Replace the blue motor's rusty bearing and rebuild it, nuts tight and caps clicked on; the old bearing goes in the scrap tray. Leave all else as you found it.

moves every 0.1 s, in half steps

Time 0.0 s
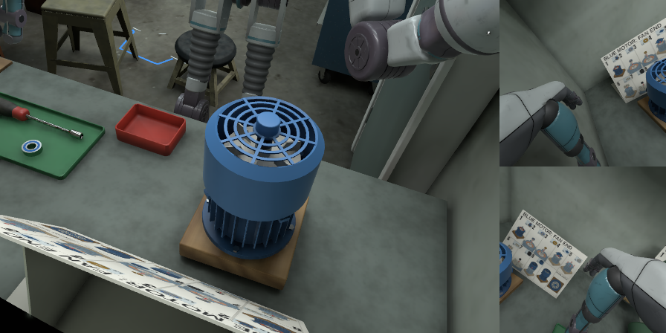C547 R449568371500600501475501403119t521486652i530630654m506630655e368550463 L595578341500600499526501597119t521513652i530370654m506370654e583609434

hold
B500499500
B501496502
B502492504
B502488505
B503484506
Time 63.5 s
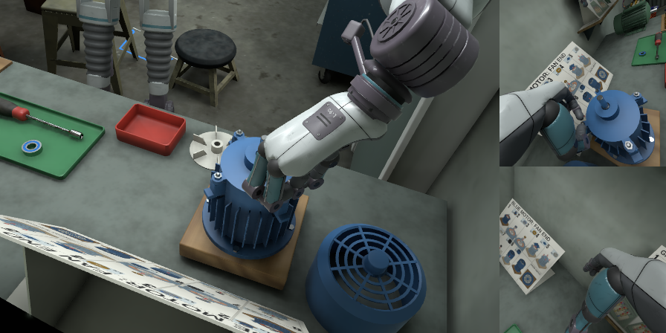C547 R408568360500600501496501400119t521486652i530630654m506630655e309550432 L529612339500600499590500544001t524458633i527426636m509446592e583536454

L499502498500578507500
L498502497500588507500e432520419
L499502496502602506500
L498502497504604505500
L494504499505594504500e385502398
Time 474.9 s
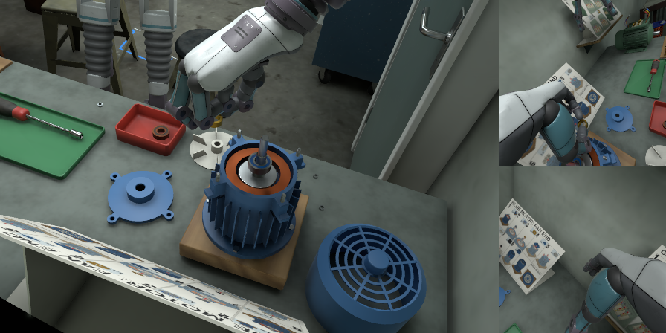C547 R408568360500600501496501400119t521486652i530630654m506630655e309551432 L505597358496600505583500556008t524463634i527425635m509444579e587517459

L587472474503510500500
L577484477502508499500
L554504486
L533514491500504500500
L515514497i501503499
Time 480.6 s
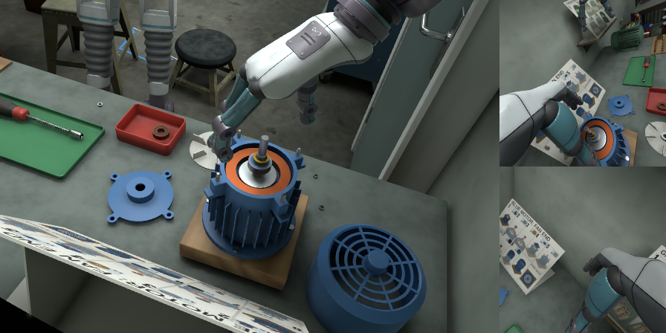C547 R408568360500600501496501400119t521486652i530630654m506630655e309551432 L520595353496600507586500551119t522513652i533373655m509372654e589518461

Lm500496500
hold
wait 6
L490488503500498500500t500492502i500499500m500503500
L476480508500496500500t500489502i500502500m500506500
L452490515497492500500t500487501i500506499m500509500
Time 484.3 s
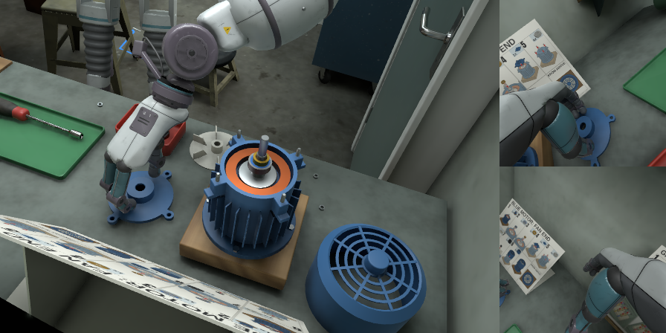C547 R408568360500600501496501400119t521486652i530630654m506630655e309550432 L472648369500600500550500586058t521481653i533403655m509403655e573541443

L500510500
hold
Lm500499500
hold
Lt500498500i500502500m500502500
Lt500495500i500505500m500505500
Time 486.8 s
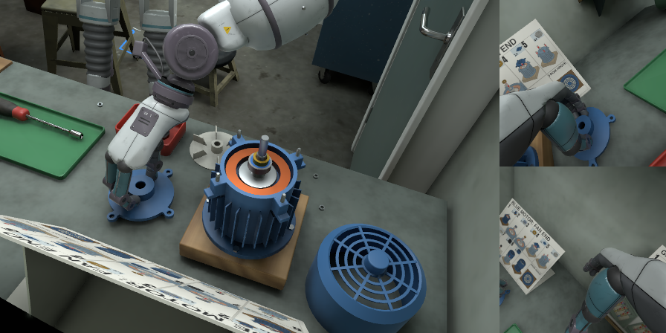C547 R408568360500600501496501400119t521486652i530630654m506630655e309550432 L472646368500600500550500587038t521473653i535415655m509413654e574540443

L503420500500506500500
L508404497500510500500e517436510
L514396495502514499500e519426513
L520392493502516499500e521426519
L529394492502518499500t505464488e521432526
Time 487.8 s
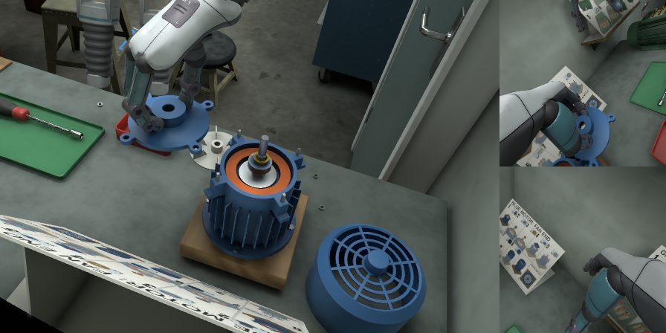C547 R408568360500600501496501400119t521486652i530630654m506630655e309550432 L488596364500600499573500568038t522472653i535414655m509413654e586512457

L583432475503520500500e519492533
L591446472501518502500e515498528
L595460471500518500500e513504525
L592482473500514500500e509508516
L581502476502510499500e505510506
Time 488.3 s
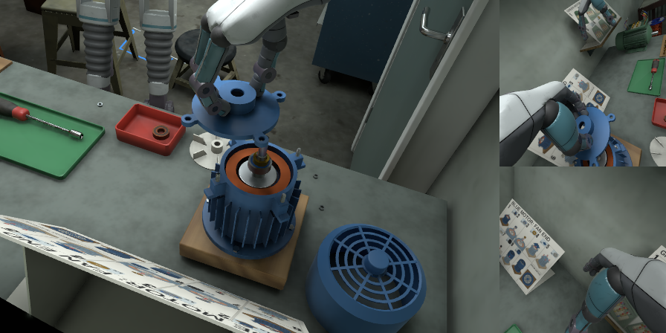C547 R408568360500600500496500400119t521486652i530630654m506630655e309550432 L511584357500600499584501555038t522472653i535414655m509413654e590512465

L559526482502508499500e500516497
L533528488500506500500e498512494
L514518495
L503506500
hold
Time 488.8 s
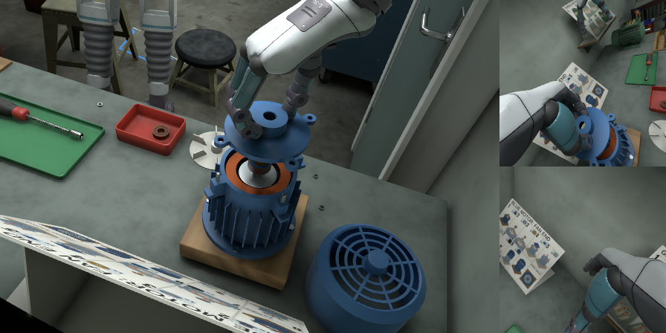C547 R408568360500600501496501400119t521486652i530630654m506630655e309551432 L520589354500600500586500551038t522472653i535414655m509413654e591515465

hold
hold
Lt504464489i496520494m499517495
hold
hold
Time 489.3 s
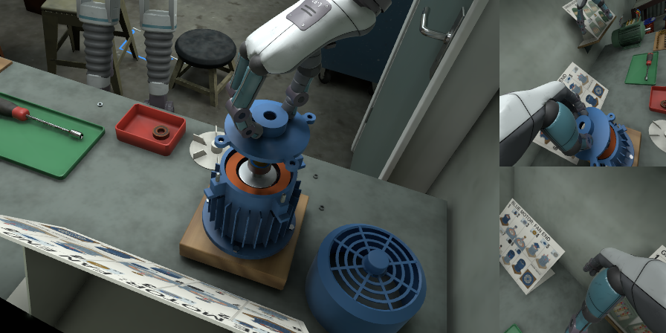C547 R408568360500600501496501400119t521486652i530630654m506630655e309551432 L520589354500600500586500551038t523472653i534414655m509413654e591515465

hold
L500506500500496500500
L500516500501492502500
L500530500
L500538500
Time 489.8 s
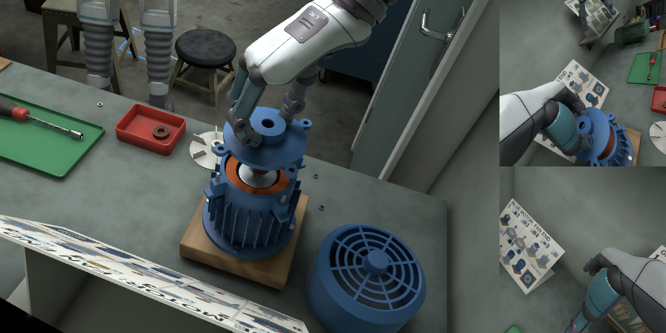C547 R408568360500600501496501400119t521486652i530630654m506630655e309551432 L520594354499600501584501554038t523472653i534414655m509413654e591516465

L500538500
L500532500
L500526500
L498522501
L498512501
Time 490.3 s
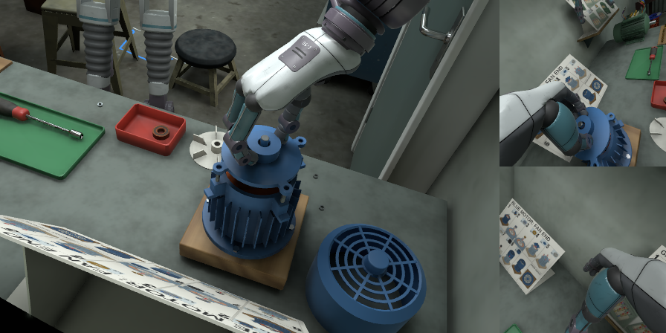C547 R408568360500600501496501400119t521486652i530630654m506630655e309551432 L520602354499600501584500554038t523472653i534414655m509413654e590519464

Lt502464489
hold
hold
L500504500e499494498
L500512500
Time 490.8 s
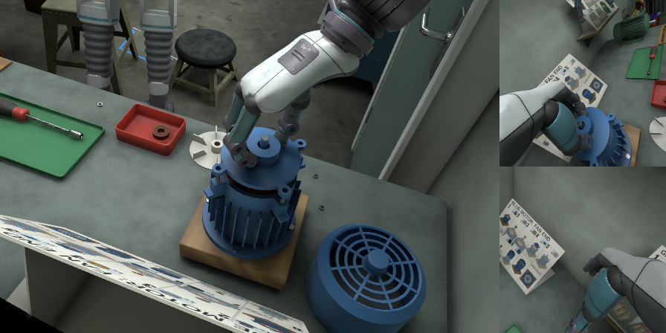C547 R408568360500600501496501400119t521486652i530630654m506630655e309551432 L520603354499600500584501554038t522473653i534414655m509413654e590519463

L500516500
L501518502
L500518500
L500518500
L500512500
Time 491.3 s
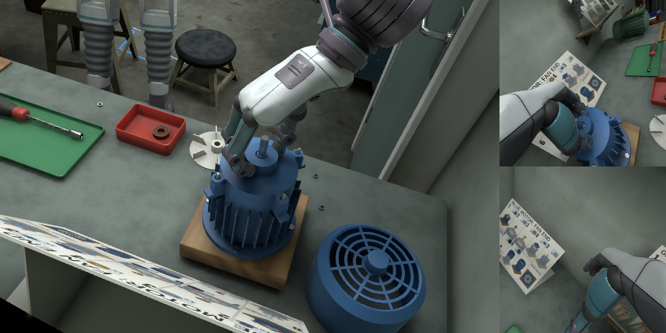C547 R408568360500600501496501400119t521486652i530630654m506630655e309550432 L520608354499600500584501554038t522473653i534414655m509413654e589521462

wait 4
Lt501481496i498510498m500509498
L501502502t500501500i500501500m500501500
Li500499500m500499500
hold
Lt500499500i500499500m500499500
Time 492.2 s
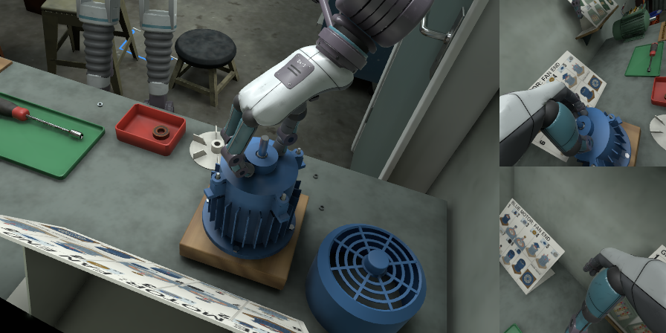C547 R408568360500600501496501400119t521486652i530630654m506630655e309551432 L520608354499600500584501554043t522475653i534412655m509411654e590521463

Lt500500499i500499500m500499500
Lt500504500i500495500m500495500
Lt500507500i500490499m500490500
Lt500507500i499488499m500488500
Lt500504500i499493499m500489500
L499496498t500501500i500499500m500495500
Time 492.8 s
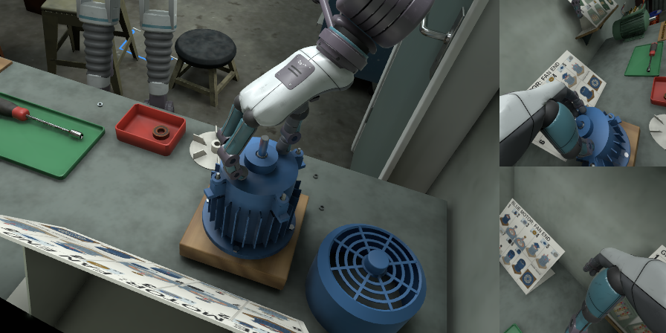C547 R408568360500600501496501400119t521486652i530630654m506630655e309551432 L520608354499600500584501554062t521482653i533401654m509399654e590521463

L499482498m500502500
L500466500t500499500m500505500
L500450500e504480509
L500442500i500501500e503478508
L500446500e503482508
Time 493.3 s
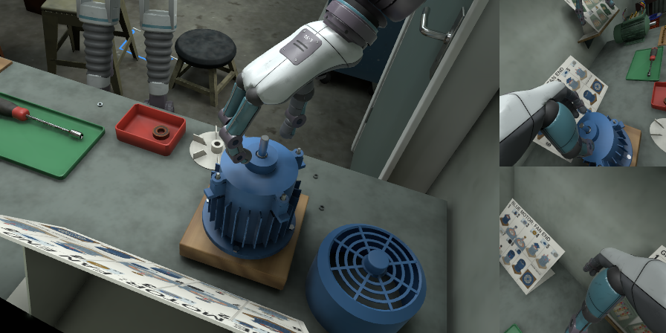C547 R408568360500600501496501400119t521486652i530630654m506630655e309550432 L520598354499600500584501554059t521482653i534402654m509402654e590517464

L500462500
L500480500
L500492497
hold
L500500500
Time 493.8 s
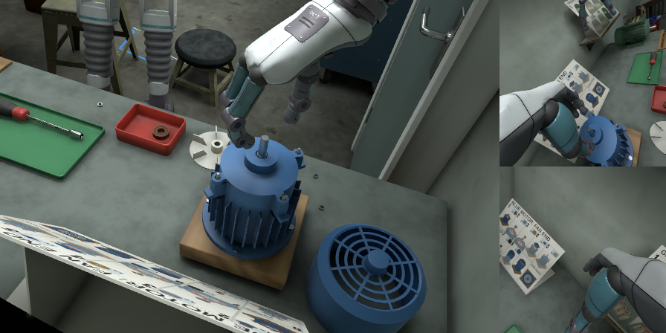C547 R408568360500600501496501400119t521486652i530630654m506630655e309550432 L520592354499600500584501554059t521482653i534403654m509402654e591516465

hold
Lt500503501i499495501m500506498
Lt500513502i495484502m499521487
Lt500524501i492476501m498537465
Lt500527498i491478498m500535449
Lt500519497i492484496m500519457
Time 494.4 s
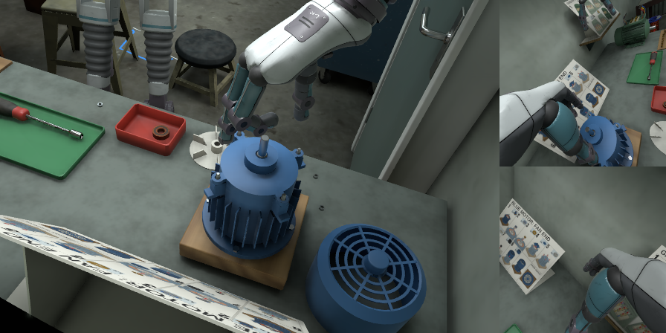C547 R408568360500600501496501400119t521486652i530630654m506630655e309550432 L520592354499600500584501554075t521504654i526379656m507439619e591516465

Li497491497m501506479
Li498496499m501502490
Li499499500
hold
L503500500t500499500i499502500
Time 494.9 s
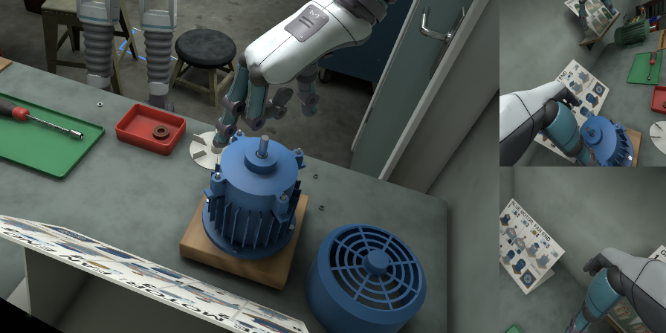C547 R408568360500600501496501400119t521486652i530630654m506630655e309550432 L520592354499600500584501554084t521513652i522371653m509446593e591516465

L521500502500494500500t500496501i499504501
L544502506500488500500t500492501i500506501
L568512513500480500500t500490501i500506500
L586524520500472500500t500489500i500507499
L590538529500464500500t500490500i500507499e529508571
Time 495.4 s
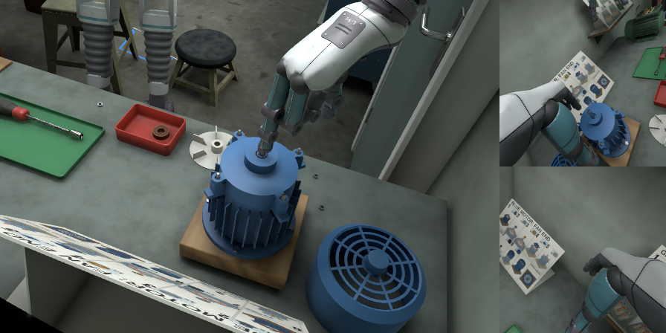C547 R408568360500600501496501400119t521486652i530630654m506630655e309550432 L534595357499600501575500566066t521502653i521384655m509446593e595518474

L584546538499458498500t500490500i500507499e527508572
L572554549499456498500t500490500i500509500e526512577
L562562559499452498500t500490496i500510496
L550564563499450498500t501489490i501511491
L541570567499450498500t502490485i502510486
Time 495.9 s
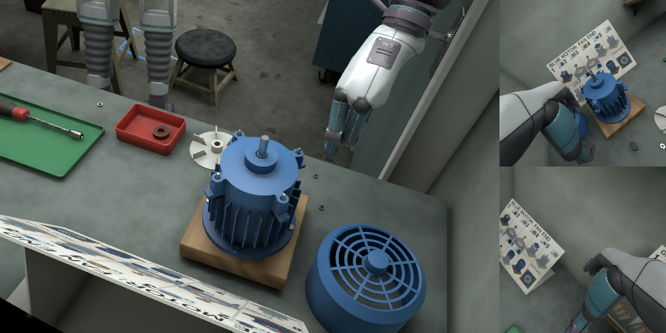C547 R408568360500600501496501400119t521486652i530630654m506630655e309550432 L553610370499600500541500591042t522485649i522399651m509446593e602521495

L529576568499450498500t502493487i503509485
L522580568499452498500t501494489i502509489
L514582561499454498500t501492494i502509495
L510588555500456497500t500490497i501510499
L506592545502462499500t500491499i501510500
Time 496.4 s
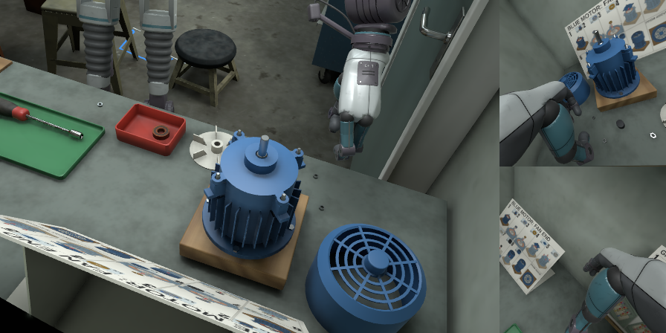C547 R408568360500600501496501400119t521486652i530630654m506630655e309550432 L559632387500600500497500600021t524472634i525415635m509446593e603525505

L502592533500468500500i500505500
L502578520499476498500t501496500i501505500
L501558509500484497500t500494500i500504500
L500530503t500499500i500501500
L498510501t500498498i501506498m500500498
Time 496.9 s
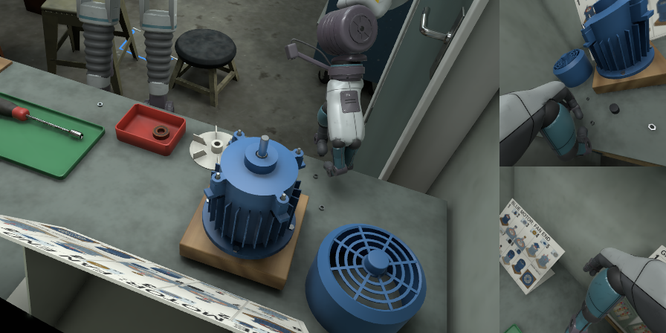C547 R408568360500600501496501400119t521486652i530630654m506630655e309550432 L559650392500600500478500598008t524463634i526423635m509446593e602528498

Lt500502500i500501500m500499500
Lt500498500
Lt500496501m500500501
Lt501494498i501505498m500500499
Lt501488495i502512494m500501496
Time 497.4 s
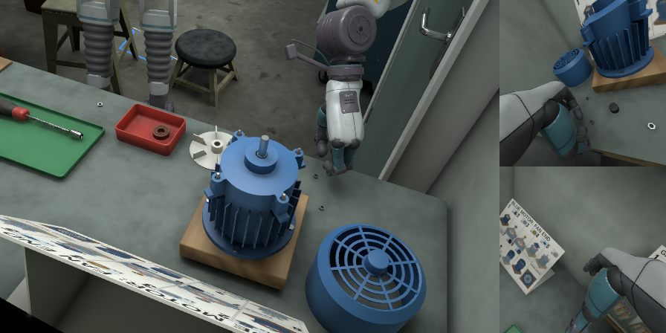C547 R408568360500600501496501400119t521486652i530630654m506630655e309550432 L559650392500600500478500598004t524460633i527425635m509446593e602528498

Lt500499500i500499500m500500501
Lm500500502
hold
hold
hold
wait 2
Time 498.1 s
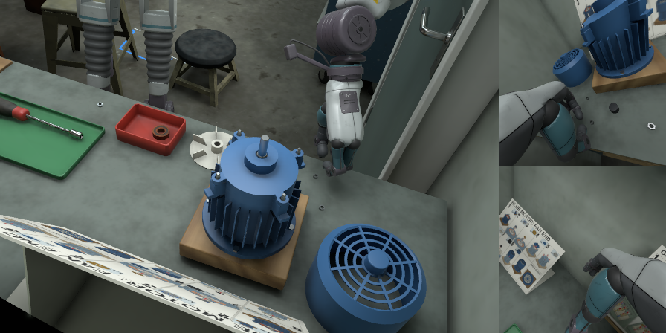C547 R408568360500600501496501400119t521486652i530630654m506630655e309550432 L559650392500600500478500598004t524459633i527424635m509446593e602528498

hold
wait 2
L493510493500506500500
L486522488500512500500
L485530486500512500500
L489532488498510501500
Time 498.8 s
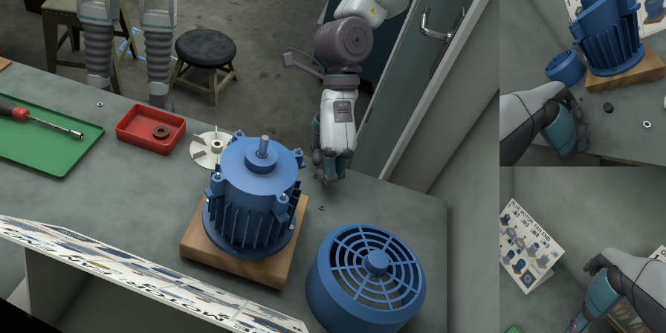C547 R408568360500600501496501400119t521486652i530630654m506630655e309550432 L556655390500600500485500599004t524459633i527424635m509446593e601529494

L493526493
L499520498
L500508500500500500500
hold
L500500500
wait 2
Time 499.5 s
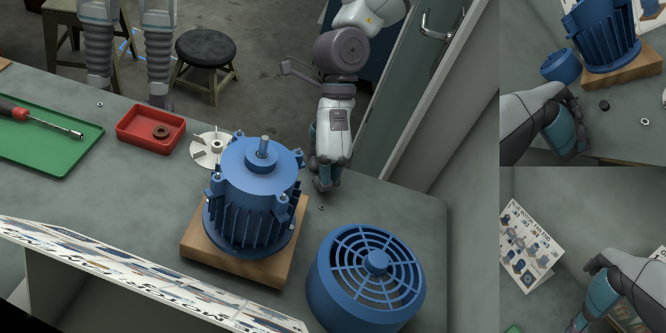C547 R408568360500600501496501400119t521486652i530630654m506630655e309550432 L556658389500600500487500599004t524459633i527424635m509446593e600531491

hold
L500502500
L500504500
Li500500501
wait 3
Li499499501
hold
hold
Lt500497500i500503501
L502502499t500495500i500504501
hold
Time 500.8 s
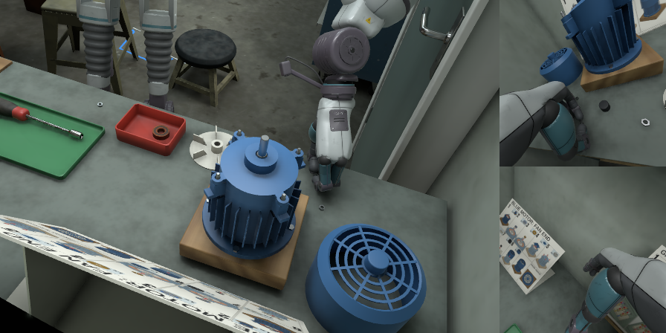C547 R408568360500600501496501400119t521486652i530630654m506630655e309550432 L556658389500600500487500599000t524457633i527427635m509446593e600531491

Lt500496500i501505500
Lt500497500i501505500
Lt500502500i500500501
Lt500499499i500501499m500500499
Lt500498498i500502498m500501496
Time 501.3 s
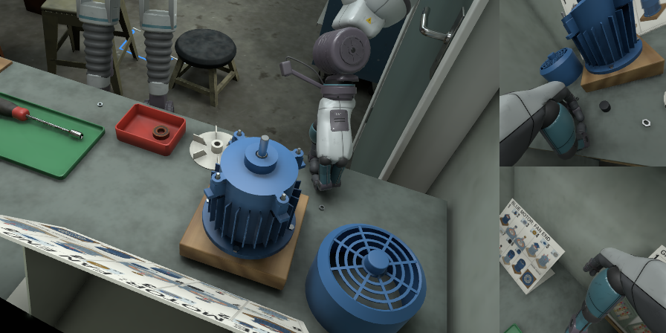C547 R408568360500600501496501400119t521486652i530630654m506630655e309550432 L556658389500600500487500599000t524455633i527430635m509446593e600531491

hold
Lt500497499i500503499m500500496
Lm500500496
Lm500500496
L501500502m500500496
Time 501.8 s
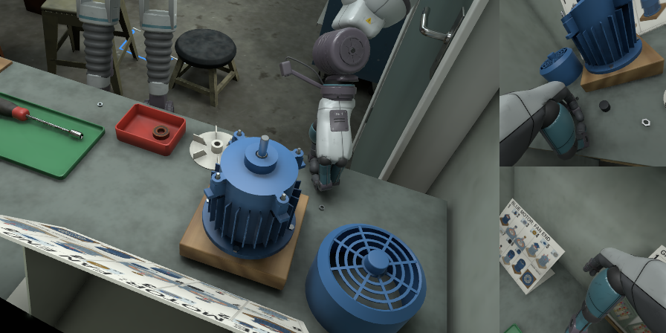C547 R408568360500600501496501400119t521486652i530630654m506630655e309550432 L556658389500600500487500599000t524455633i527430635m509446587e600531491

L501496502
L500488500m500500496
L499478498
L500468500500502500500
L499448498500508500500i501504499m500499499
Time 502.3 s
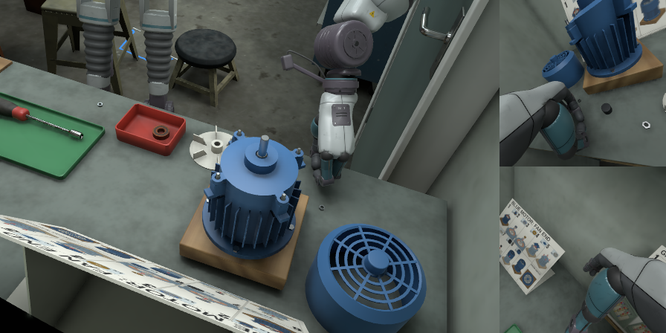C547 R408568360500600501496501400119t521486652i530630654m506630655e309550432 L556654389500600500488500599000t524455633i527430635m509446582e601529493

L499426496500516500500
L496410491500526500500
L491404484501534502500
L487404475501540502500
L483406463501542502500
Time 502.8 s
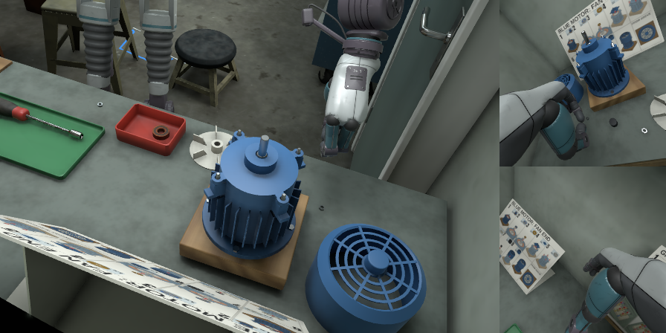C547 R408568360500600501496501400119t521486652i530630654m506630655e309550432 L554630386500600499513500599000t524455633i528430636m509445581e603525504

L478414452501546502500
L471422442501548502500e493484453
L465432431501550502500
L463438421501550502500
L458458417503550500500
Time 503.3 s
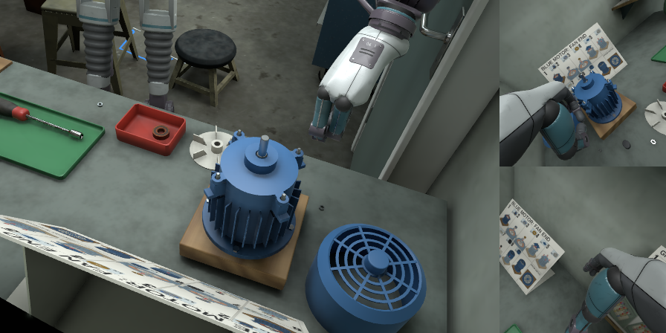C547 R408568360500600501496501400119t521486652i530630654m506630655e309550432 L547610370500600500555500584000t524455633i528430636m509445581e601521491

L456466411500548500500
L455478410500544500500e457490386
L455492410501540502500e449496384
L457502413500536500500e444506388
L460512420500530500500e443516400
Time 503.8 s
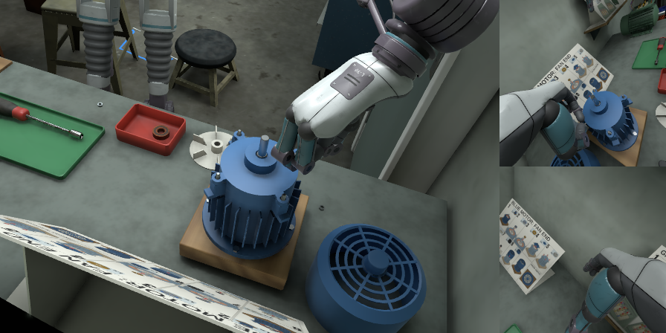C547 R408568360500600501496501400119t521486652i530630654m506630655e309550432 L535605346500600500583500555000t524455633i528430636m509445581e588520461

L470518441500520500500e454518430
L482520461497512500500e468514452
L493512483e485508479
L498504497
hold
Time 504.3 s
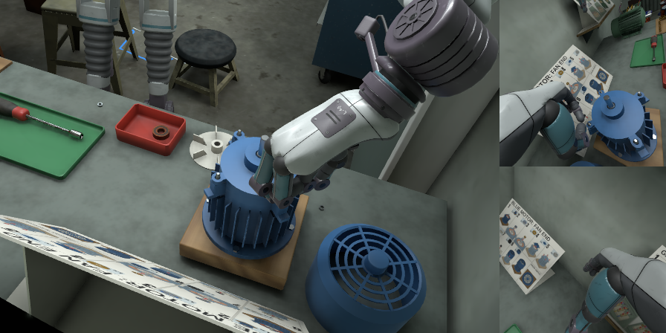C547 R408568360500600501496501400119t521486652i530630654m506630655e309550432 L530609336500600500589500546000t524455633i528430636m509445581e581523449

hold
hold
hold
hold
hold
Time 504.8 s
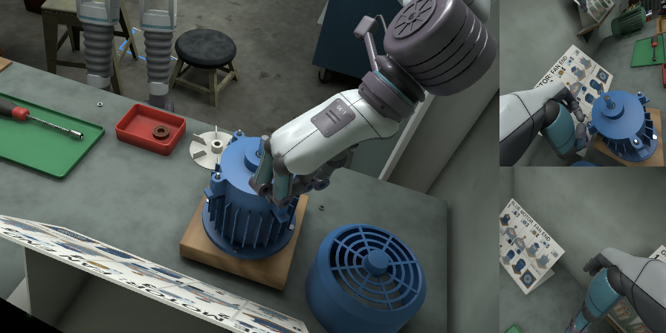C547 R408568360500600501496501400119t521486652i530630654m506630655e309550432 L530609336500600500589500546000t524455633i528430636m509445581e581524449

hold
hold
L495502506
L492506513t502496499i500503498
L494508512
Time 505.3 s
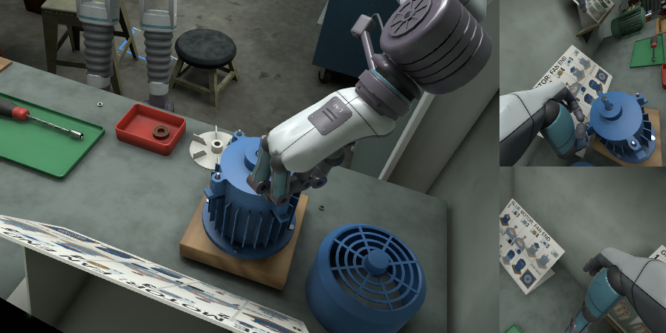C547 R408568360500600501496501400119t521486652i530630654m506630655e309550432 L529609338500600500589500546000t524455633i527430636m509445581e581524450

L496510508
hold
hold
hold
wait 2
L500502500
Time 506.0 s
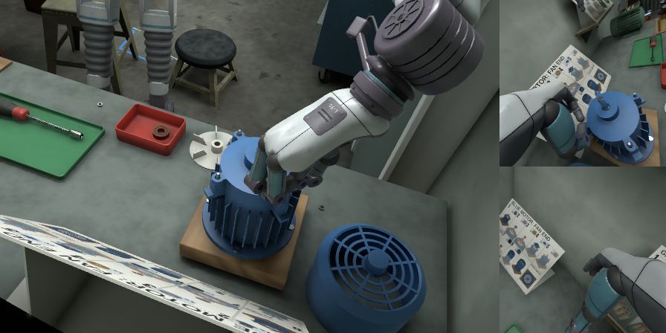C547 R408568360500600501496501400119t521486652i530630654m506630655e309550432 L528611339500600499589500546000t525455634i527430636m509445581e582524451

hold
L500502500
L498502501
L497502500
L499502498
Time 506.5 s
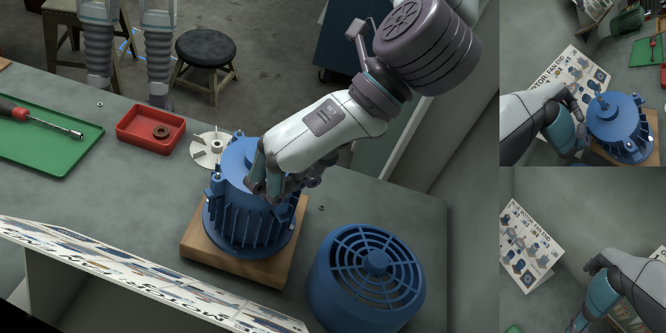C547 R408568360500600501496501400119t521486652i530630654m506630655e309550432 L528611339500600499589500546000t525455634i527430636m509445581e582524450

L500502497
L503502498
hold
L503500500
L502502503
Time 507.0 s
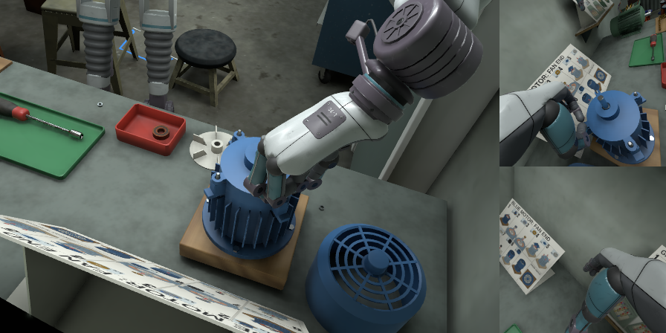C547 R408568360500600501496501400119t521486652i530630654m506630655e309550432 L528612338500600499589500546000t525455634i527430636m509445581e581525450

L501502504
hold
L498502501
Lt500497498
L497502500
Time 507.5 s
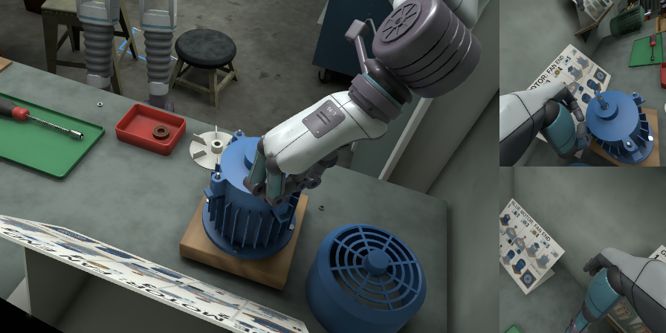C547 R408568360500600501496501400119t521486652i530630654m506630655e309550432 L528612339500600499589500546000t525455634i527430636m509445581e582525451

L498502497
L500502497
hold
L504500499
hold
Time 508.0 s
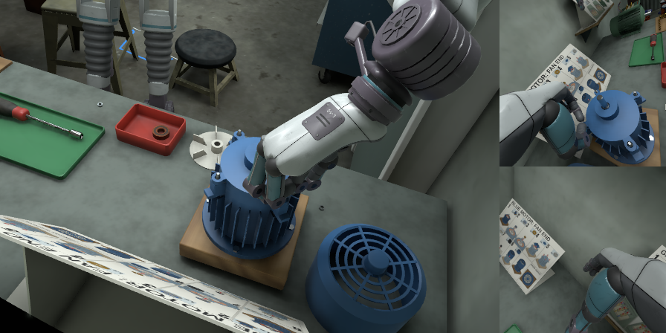C547 R408568360500600501496501400119t521486652i530630654m506630655e309550432 L528612338500600499589500546000t525455634i527430636m509445581e581525450

L502502503
L501502504
L501502504
L498502504
L497502502
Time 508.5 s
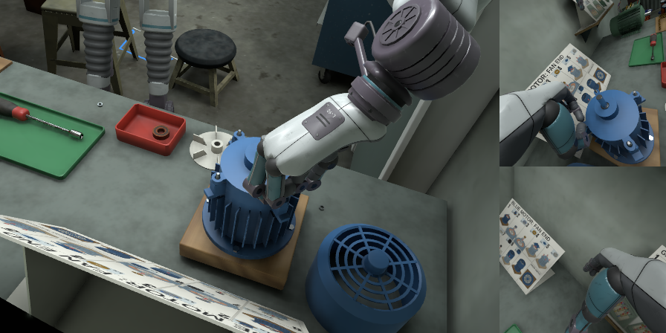C547 R408568360500600501496501400119t521486652i530630654m506630655e309550432 L528612339500600499589500546000t524455633i527430636m509445581e582525450

L498502501
L500502500
hold
L500504500
hold
hold
L501502502
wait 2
L503502500500506500500
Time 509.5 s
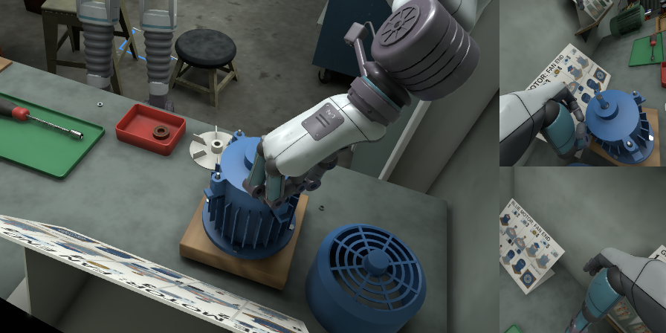C547 R408568360500600501496501400119t521486652i530630654m506630655e309550432 L528612339500600499589500546000t524455633i527430636m509445581e582525450

L504502502501516502500
L503502500500542503500e475514466
L503502500499568506500t499497499i501505498
L502502499500576507500
L499502498502576506500i501506497e430520427
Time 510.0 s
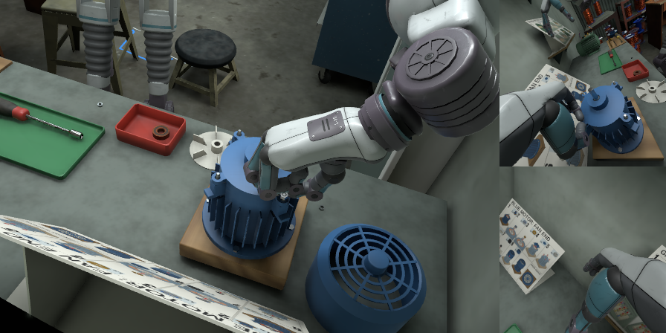C547 R408568360500600501496501400119t521486652i530630654m506630655e309550432 L528613339495600500600505497000t524454633i527429636m509445581e574530441

L499502498501576504500
L499502498502576503500
L498502497504572502500e407510426
L496500498503564500500
L496500498502550499500
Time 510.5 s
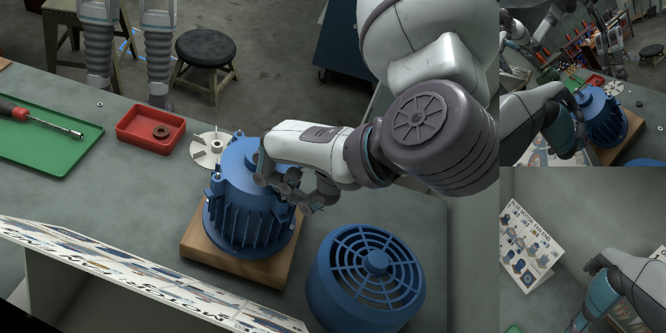C547 R408568360500600501496501400119t521486652i530630654m506630655e309550432 L528613339493600504578508438000t523455633i527430636m509445581e553534423

L497500500503536498500
L497500500503520498500
hold
hold
L499500498t501497499i501503498
Lt500499500i500501500
